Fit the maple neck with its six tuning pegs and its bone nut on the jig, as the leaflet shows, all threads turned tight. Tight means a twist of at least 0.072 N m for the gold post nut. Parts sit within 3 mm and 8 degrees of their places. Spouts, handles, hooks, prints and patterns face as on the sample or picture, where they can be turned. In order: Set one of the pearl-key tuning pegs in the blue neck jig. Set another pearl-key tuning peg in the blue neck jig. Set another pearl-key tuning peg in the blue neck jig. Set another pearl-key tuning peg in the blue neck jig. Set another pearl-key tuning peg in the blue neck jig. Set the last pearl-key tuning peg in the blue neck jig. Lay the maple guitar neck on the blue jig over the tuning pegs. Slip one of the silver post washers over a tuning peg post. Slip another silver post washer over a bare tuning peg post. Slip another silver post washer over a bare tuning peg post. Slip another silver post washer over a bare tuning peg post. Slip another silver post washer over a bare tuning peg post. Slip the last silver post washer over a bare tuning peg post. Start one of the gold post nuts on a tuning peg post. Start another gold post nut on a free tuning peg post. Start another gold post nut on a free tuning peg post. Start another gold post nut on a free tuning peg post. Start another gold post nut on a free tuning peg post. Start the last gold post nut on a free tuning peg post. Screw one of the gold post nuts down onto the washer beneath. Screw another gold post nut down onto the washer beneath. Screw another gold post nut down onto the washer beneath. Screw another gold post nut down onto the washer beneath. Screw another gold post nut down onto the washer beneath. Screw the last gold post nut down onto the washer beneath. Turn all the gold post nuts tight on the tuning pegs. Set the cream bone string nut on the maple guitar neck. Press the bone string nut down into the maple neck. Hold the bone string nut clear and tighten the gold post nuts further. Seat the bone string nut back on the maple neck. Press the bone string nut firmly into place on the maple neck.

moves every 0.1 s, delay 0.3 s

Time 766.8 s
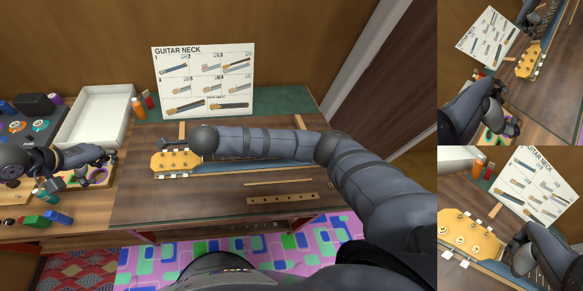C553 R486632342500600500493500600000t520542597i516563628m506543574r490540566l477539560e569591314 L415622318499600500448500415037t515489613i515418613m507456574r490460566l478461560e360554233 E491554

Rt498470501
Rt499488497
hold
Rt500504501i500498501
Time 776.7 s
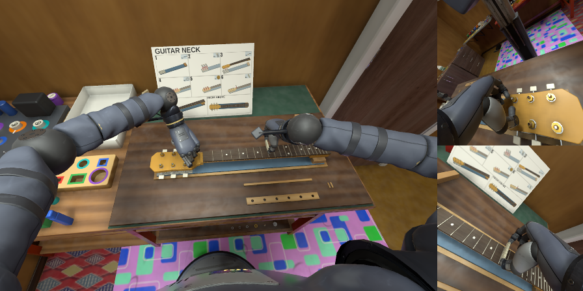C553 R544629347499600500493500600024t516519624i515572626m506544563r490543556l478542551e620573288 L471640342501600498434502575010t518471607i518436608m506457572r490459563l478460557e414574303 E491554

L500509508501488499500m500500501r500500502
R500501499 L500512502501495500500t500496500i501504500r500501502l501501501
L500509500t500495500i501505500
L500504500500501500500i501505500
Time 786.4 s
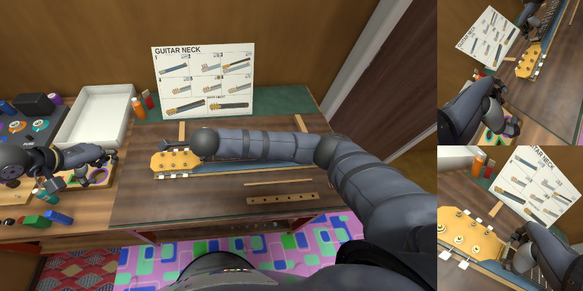C553 R486635343500600500493500600024t515519624i515571625m506544563r490543556l478542551e569593313 L415622318499600500448500415036t515488612i515418613m506457574r490459566l479460559e360554233 E491554

hold
R501502500
hold
R501502500
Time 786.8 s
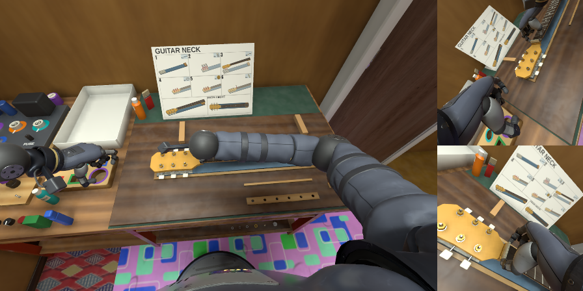C553 R486637343500600500493500600024t515519624i515571625m506544563r490543556l478542551e569594312 L415622318499600500448500415036t515488612i515418613m506457574r490459566l479460559e360554233 E491554

hold
R500502500
R500502500
R500503499
R500503499
Rt503516497
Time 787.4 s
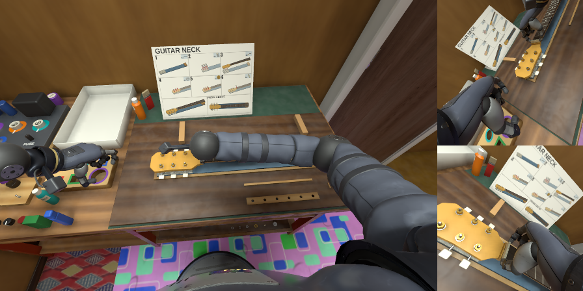C553 R486638343499600500493500600024t515519624i515571625m506544563r490543556l478542551e569594312 L415622318499600500448500415036t515488612i515418613m506457574r490459566l479460559e360554233 E491554

R500503500
hold
hold
hold
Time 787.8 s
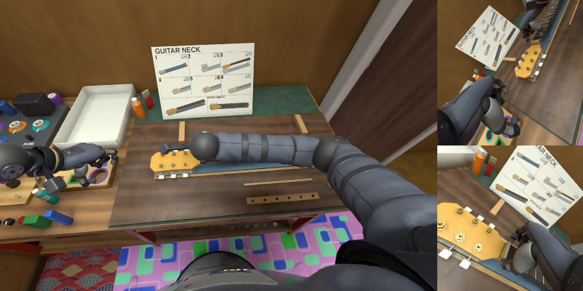C553 R486638343499600500494500600024t515519624i515572625m506544563r490543556l478542551e569594312 L415622318499600500448500415036t515488612i515418613m506457574r490459566l479460559e360554233 E491554

R500504500
hold
hold
hold
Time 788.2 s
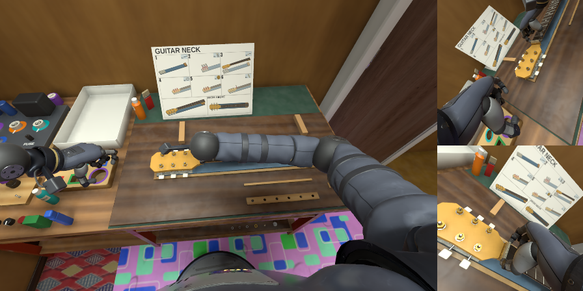C553 R486638343499600500493500600024t516519624i515571625m506544563r490543556l478542551e569594312 L415622318499600500448500415036t515488612i515418613m506457574r490459566l479460559e360554234 E491554

R500504499
hold
hold
R499503499
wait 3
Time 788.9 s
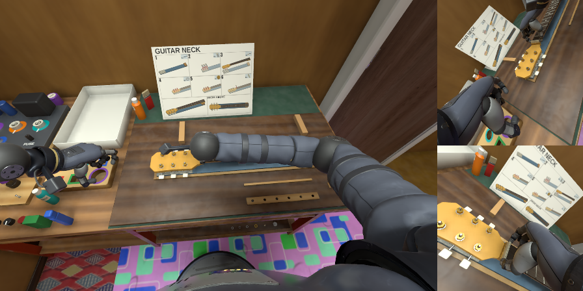C553 R486638343499600500493499600024t516519624i515572625m506544563r490543556l478542551e569594312 L415622318499600500448500415036t515488612i515418613m506457574r490459566l479460559e360554234 E491554

Rt501508499i501492499
Rt500499500i500499500
Rt500498500i500501500
Rt500497500i500502500
Rt500496500i500503500
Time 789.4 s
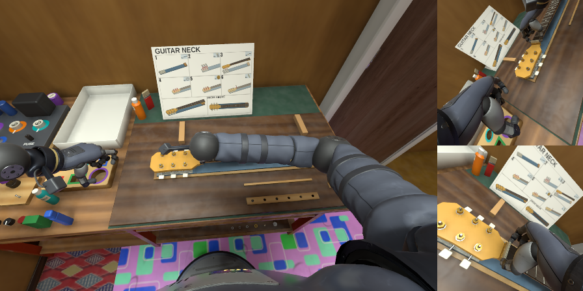C553 R486638343499600500494500600024t515519624i515572625m506544563r490543556l478542551e569594312 L415622318499600500448500415036t515488612i515418613m506457574r490459566l479460559e360554234 E491554

Rt500494500i500508500m500499503r500499502l500499501
Rt500496500m500500506r501497503l501498505
Rm500499507r500499505l500499503
Ri500501500m500500506r500499503l501498505
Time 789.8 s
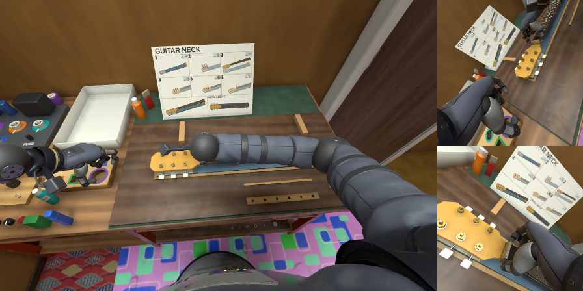C553 R486639342500600500493500600030t515515624i515576625m506544563r490543556l478542551e569595312 L415622318499600500448500415036t515488612i515418613m506457574r490459566l479460559e360554233 E491554

Rm500500505r500500502l501499504
Rr500500502
Rm500500502r500500502l500500502
Rr500500502l500500502
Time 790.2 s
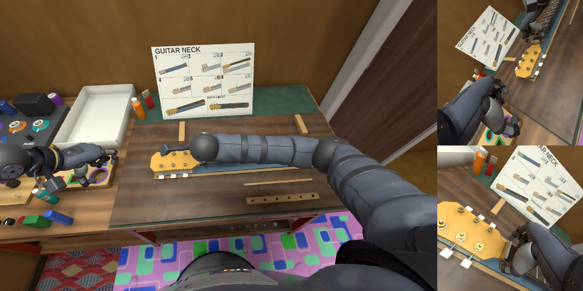C553 R486639343500600500493500600036t515512624i515582625m506543571r490541561l478540556e569595312 L415622318499600500448500415036t515488612i515418613m506457574r490459566l479460559e360554233 E491554

Rr500500502
R500497500r500500502
R501491500r500500502
R500487500
R500487500
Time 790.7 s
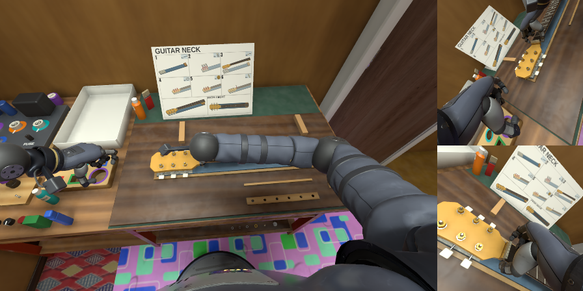C553 R486638343500600500494500600036t515512624i515582625m506543574r490541565l478539560e569594312 L415622318499600500448500415036t515488612i515418613m506457574r490459566l479460559e360554233 E491554

R500490499
hold
Rr500499501
hold
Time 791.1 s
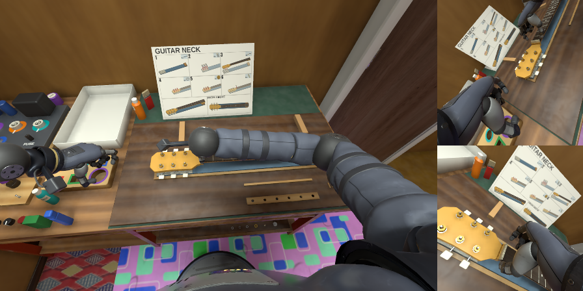C553 R486633342499600500494500600036t515512624i515582625m506543574r490541566l479539560e569593313 L415622318499600500448500415036t515488612i515418613m506457574r490459566l479460559e360554233 E491554

hold
Rt505502501i500504500m500500501
Rt529516499i502519498m499499515r500499506l500499501
Rt550540487i505538489m497528545r498507531l499500516
Rt548561469i508547479m497581544r494548552l492522540
Rt519569456i508535480m499601513r488592532l483566535
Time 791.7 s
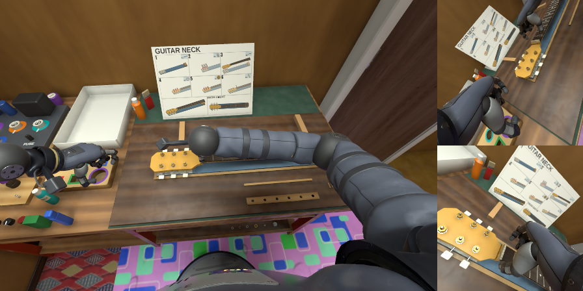C553 R486632342500600500493500600036t519513625i515584626m506543575r490540567l479539560e569593313 L415622318499600500448500415036t515488612i515418613m506457574r490459566l479460559e360554233 E491554

Rt490555461i507519487m501575485r493594497l481580507
Rt484531478i504509492r500557478l486556486
Rt493509494i501501499m500507495
Rt498493507i494479516m499479513r501495504l498503497
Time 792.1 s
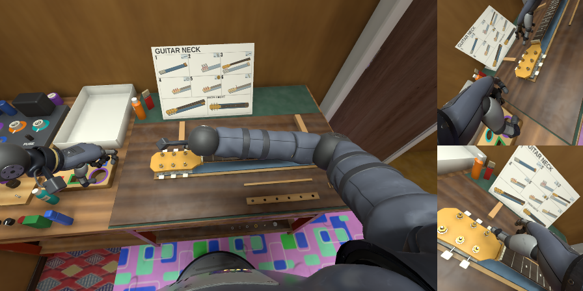C553 R486633342500600500493500600035t573583588i524634605m503632619r480608620l466582605e569593313 L415622318499600500448500415036t515488612i515418613m506457574r490459566l479460559e360554233 E491554

Rt493479513i490445527m499431515r503451521l502483511
Rt481466512i493422520m501404481r507409500l512440511
Rt470457501i497436507m503426454r508413461l519424480
Rt472464495i501461496m502468455r505451451l515444460
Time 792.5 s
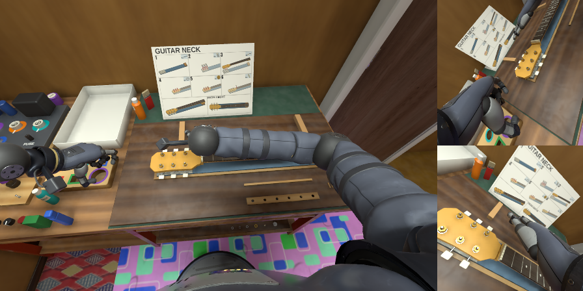C553 R486632342500600500493500600018t560597580i522626612m504633618r482637606l458618589e569593313 L415622318499600500448500415036t515488612i515418613m506457574r490459566l479460559e360554233 E491554

Rt481479493i501486497m501494479r502488469l510481466
Rt492492496m500499494
Rt496497496i500498500m500500498r500500494l501500495
R500501500501500501500t498497498r500501495l500500496
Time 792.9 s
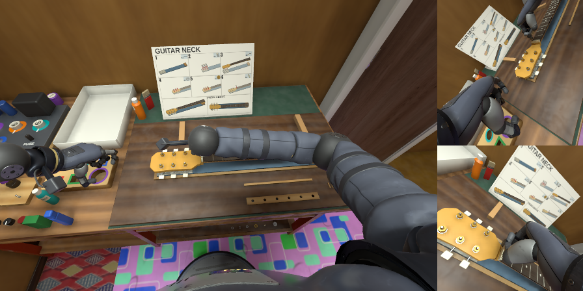C553 R486632342500600500493500600000t525549584i517550625m506544577r490540572l477538566e569593313 L415622318499600500448500415036t515488612i515418613m506457574r490459566l479460559e360554233 E491554

R501501500504500502500t498497499i499500500m500500499
R502502498508500503500i500499500e506501498
R502503497512500504500
R502504497515500505500
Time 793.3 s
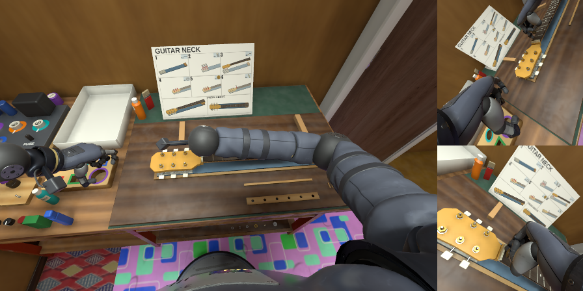C553 R486632342499600501494498600000t522545580i517549625m506544575r490540566l478539560e570593313 L415622318499600500448500415036t515488612i515418613m506457574r490459566l479460559e360554233 E491554

R503504496515500506500
R502504497513500505500
R501503498510500504500
R501502499506500502500
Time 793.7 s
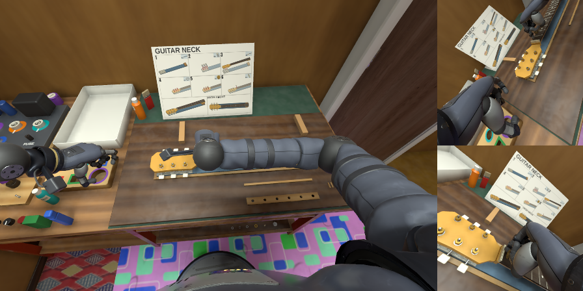C553 R486633342493598520494480598000t521544581i517547624m506544574r490540566l478538560e573596310 L415622318499600500448500415036t515488612i515418613m506457574r490459566l479460559e360554233 E491554

R501503499
R500504499501500500500
R500504500
R500504500
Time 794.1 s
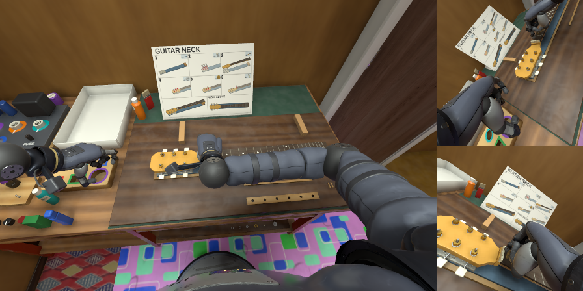C553 R487634342488594532495467594000t521544581i517547624m506544574r490540566l478538560e575597308 L415622318499600500448500415036t515488612i515418613m506457574r490459566l479460559e360554233 E491554

R500504500
R500504500
R500503500e500497502
R500503500
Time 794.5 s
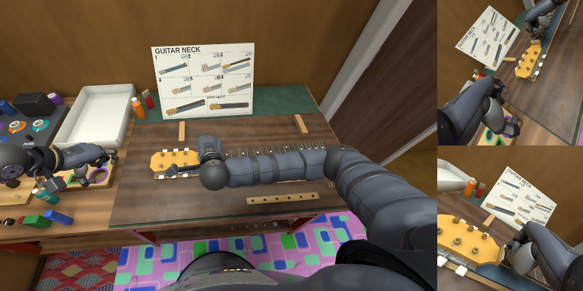C553 R487635342488594533495467594000t521544581i517547624m506544574r490540566l478538560e575598308 L415622318499600500448500415036t515488612i515418613m506457574r490459566l479460559e360554233 E491554

R501503500
R501504500
R500505500
R500506500
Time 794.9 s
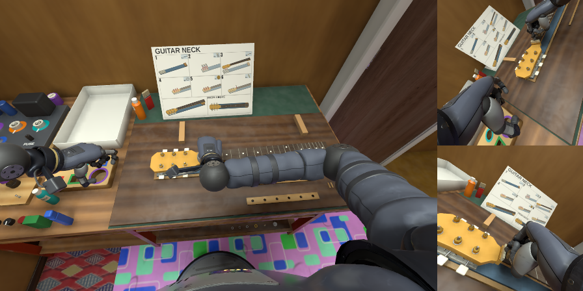C553 R487636342488594533495467594000t521544581i517547624m506544574r490540566l478538560e575598308 L415622318499600500448500415036t515488612i515418613m506457574r490459566l479460559e360554233 E491554

R501507500
R501507500
Ri499501500
hold
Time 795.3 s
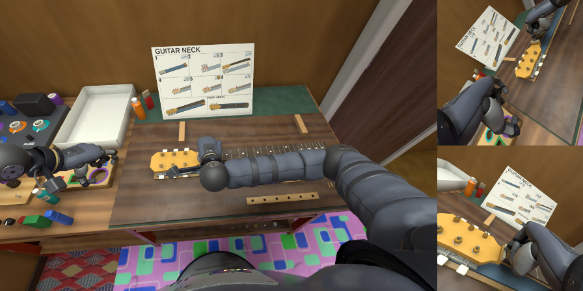C553 R487636342488594533496466594000t521544581i517548624m506544574r490540566l478538560e575598308 L415622318499600500448500415036t515488612i515418613m506457574r490459566l479460559e360554234 E491554

hold
R501508500i499502501
R501509499i499503501
R501511499i499502501
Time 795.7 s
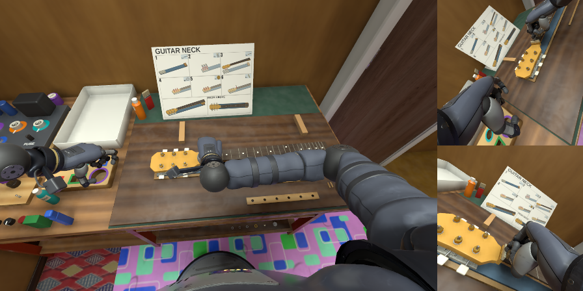C553 R487636342488593533496466594000t521544580i517547624m506544574r490540566l478538560e575598308 L415622318499600500448500415036t515488612i515418613m506457574r490459566l479460559e360554234 E491554

R501512500
hold
hold
hold
